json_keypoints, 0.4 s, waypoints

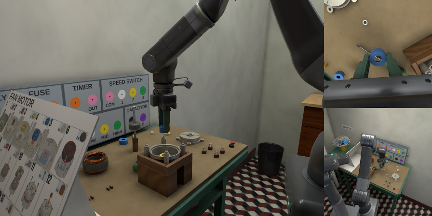R 558 -79 128, 0 -1 -100, -71 70 0, 33. Base. Camera 243 608 381, 41 -88 -24, -91 -42 -1
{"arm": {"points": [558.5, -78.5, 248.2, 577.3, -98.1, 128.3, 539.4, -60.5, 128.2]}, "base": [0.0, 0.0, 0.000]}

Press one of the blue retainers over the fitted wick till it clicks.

{"arm": {"points": [518.2, 8.1, 286.1, 533.1, -7.5, 166.0, 502.2, 23.2, 166.1]}, "base": [-0.1, -0.1, 0.000]}
